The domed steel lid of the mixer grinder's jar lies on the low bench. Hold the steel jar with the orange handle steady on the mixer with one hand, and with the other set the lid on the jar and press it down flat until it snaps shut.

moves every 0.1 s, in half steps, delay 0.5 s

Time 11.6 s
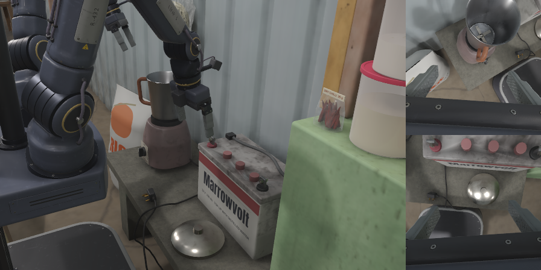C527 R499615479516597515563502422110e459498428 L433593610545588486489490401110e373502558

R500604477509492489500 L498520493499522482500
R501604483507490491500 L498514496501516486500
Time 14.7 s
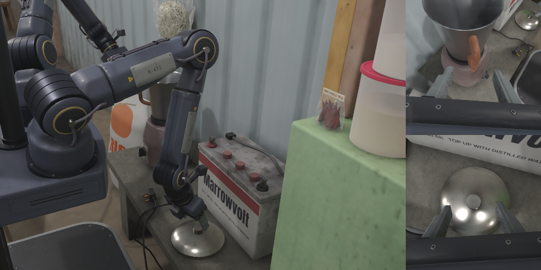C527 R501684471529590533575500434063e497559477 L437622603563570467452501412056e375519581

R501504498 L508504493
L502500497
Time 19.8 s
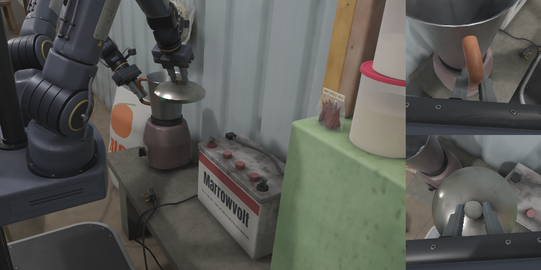C527 R485597535518590540591500459029e460500446 L447636597563571467452502412015e380528588

R473488603503490500500
R471496605500492500500
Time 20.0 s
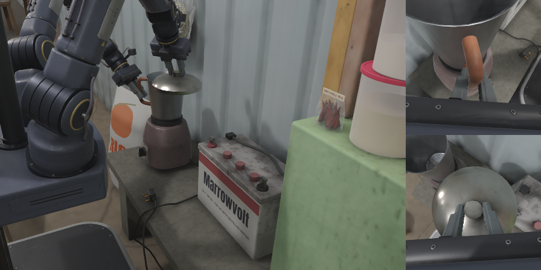C527 R482594546516590541593500463029e461502453 L447636597563571467452502412015e380528588

R471504602501492498500
R474516591
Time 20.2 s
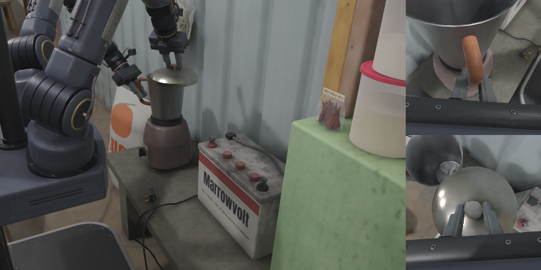C527 R479592557514590541594500467029e461505461 L447636597563571467452502412015e380528588

R479524575
R487530549
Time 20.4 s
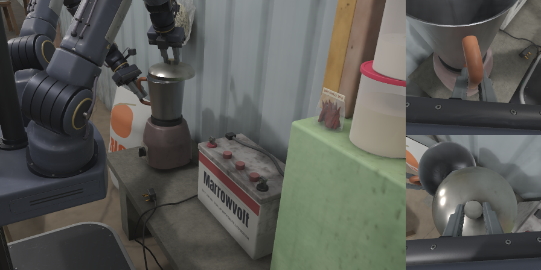C527 R476591568513590542596500471029e461508469 L447636597563571467452502412015e380528588

R493530525
R499528507
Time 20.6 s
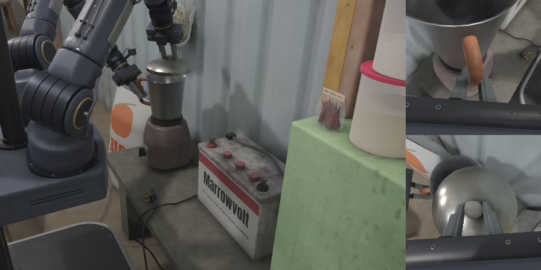C527 R473591579511590541596500474029e460514477 L447636597563571467452502412015e380528588

R500526500
R501524496
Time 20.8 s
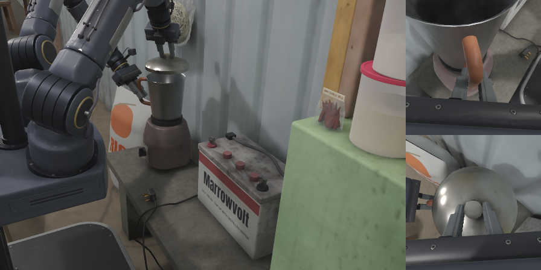C527 R471594589511590542597500475029e459520486 L447636597563571467452502412015e380528588

R500520497
R500518497
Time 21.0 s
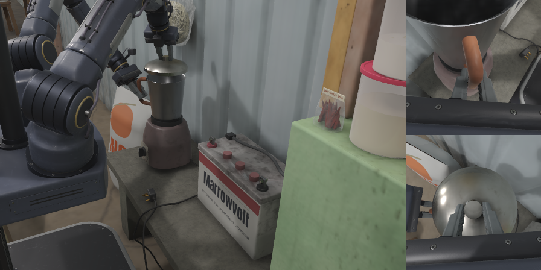C527 R470597593511590542597500475029e457525492 L447636597563571467452502412015e380528588

R500514497
R500510497
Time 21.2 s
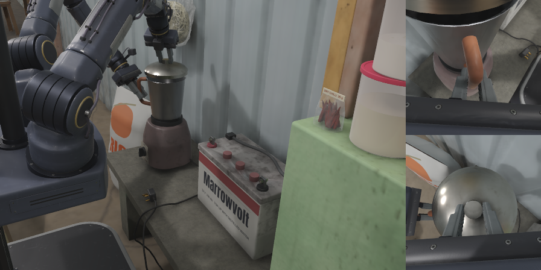C527 R470600594511590543597500475029e457527493 L447636597563571467452502412015e380528588

R500508497
R500508497
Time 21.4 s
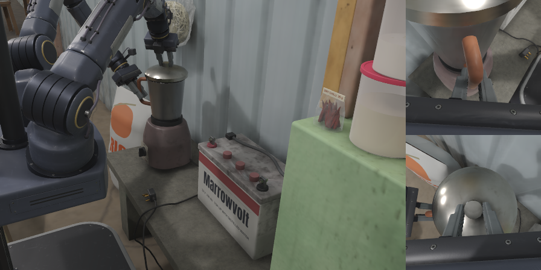C527 R470603594511590543597500475029e457528493 L447636597563571467452502412015e380528588

R500508497499500502500
hold
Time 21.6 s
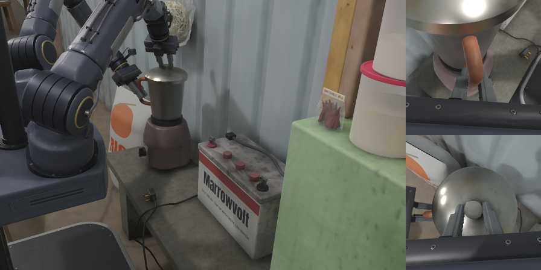C527 R470605594511590543597500475029e457529494 L447636597563571467452502412015e380528588

hold
R500516497
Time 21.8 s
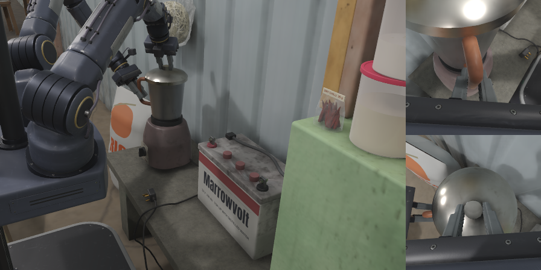C527 R470605594511589543597500475029e457529494 L447636597563571467452502412015e380528588

R501524498
R502530497
R502536497
R502540497
R502544497
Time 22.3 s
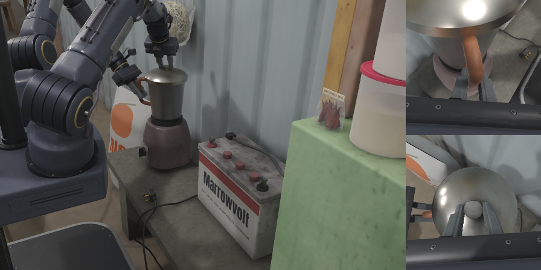C527 R470605594511589543597500475029e457529494 L447636597563571467452502412015e380528588

hold
hold
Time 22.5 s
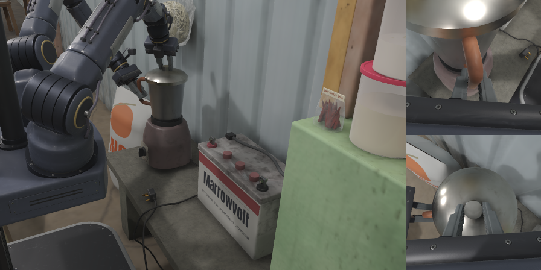C527 R470606594511589544597500475029e458529494 L447636597563571467453502412015e380528588

R502532497
R502520497
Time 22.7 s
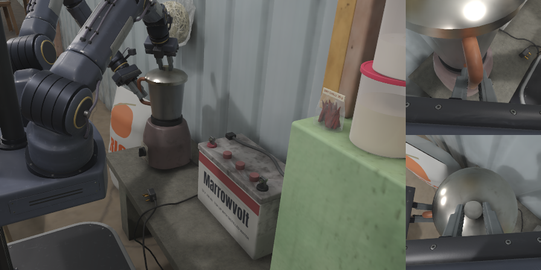C527 R470606594511589545597500475029e458529494 L447636597563571468453502412015e380528588

R501510498
R501504498
R502500497
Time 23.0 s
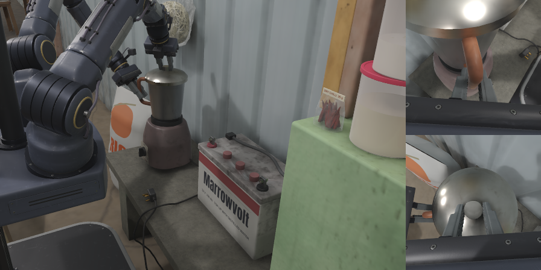C527 R470606594511589545597500475029e458529494 L447636597563571468453502412015e380528588

R501498496 L498498499500500500500
R501496496
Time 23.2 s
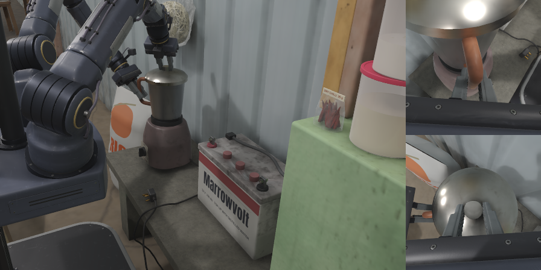C527 R470606594511589545597500475029e458529494 L447636597563571468453502412015e380528588

hold
hold
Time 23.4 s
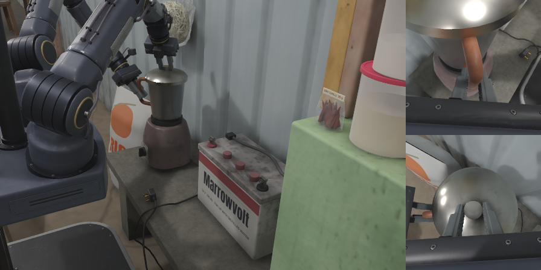C527 R470606594511589544597500475029e458529494 L447636597563571467453502412015e380528588

R501496498500500500526 L498498499500500500529
hold
hold
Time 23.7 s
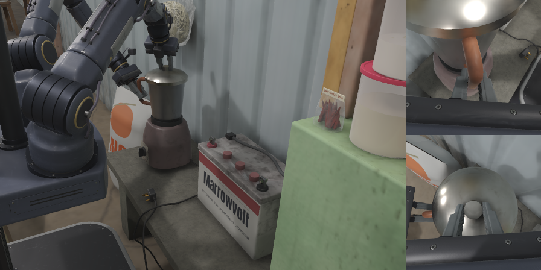C527 R470606594511590543597500475029e458529494 L447636597563571467452502412015e380528588

hold
R498500496
hold
R498492493500500500518 L494492501500500500504
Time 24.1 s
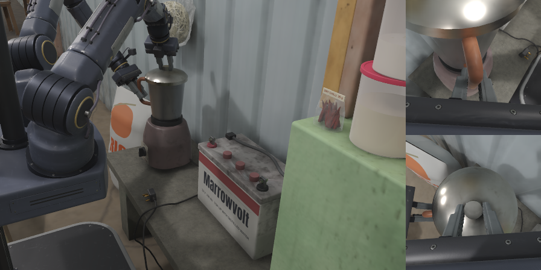C527 R470606594511590543597500475029e458529494 L447636597563571467452502412015e380528588

R497478488 L482480506
R493460474500500500523 L465460516500500500521
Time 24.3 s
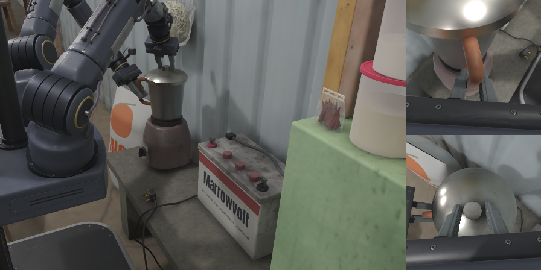C527 R470606594511590543597500475045e458529494 L447636597563571467452502412024e380528588

R488444457 L447438525
R486440443500500500523 L439428529500500500528
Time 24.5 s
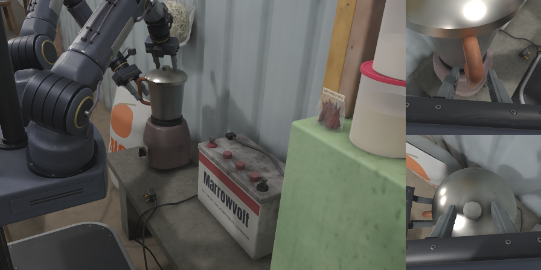C527 R470606594511590543597500475055e458529494 L447636597563571467452502412044e380528588

R483446434 L438430530
R483454431 L443438527500500500527
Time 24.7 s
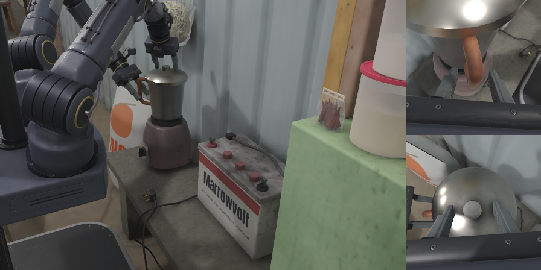C527 R470605594511590543597500475069e458528494 L447636597563571467452501412048e380528588

R483460431 L454448523
R484466436 L469462514
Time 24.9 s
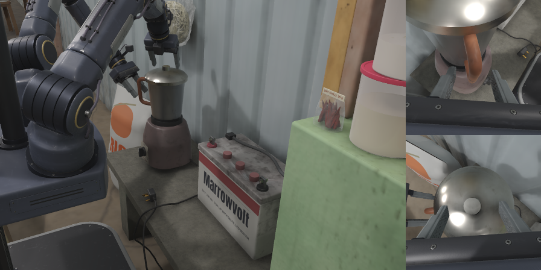C527 R469602592511590543597500475087e458525491 L443632599563571467452501412062e378525586

R486472443 L485482506
R491482460e502482466
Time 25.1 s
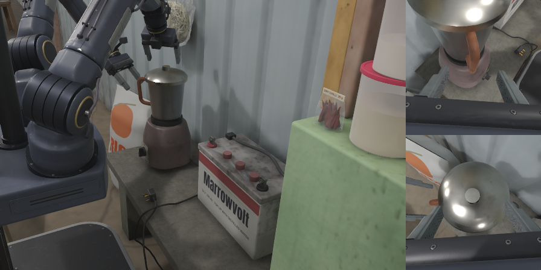C527 R468595586511590543597500475105e457519486 L437625603563571467453501412083e375520582

Re504494485
R499498494 L500498497
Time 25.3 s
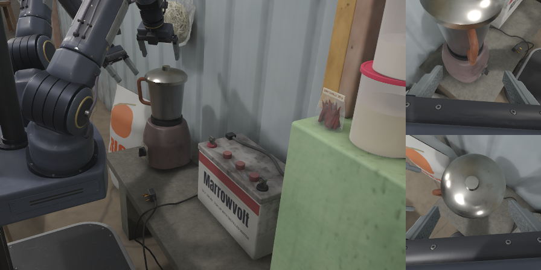C527 R466590579511590543597500475110e456513479 L431618606563571467453501412103e372517578

hold
hold
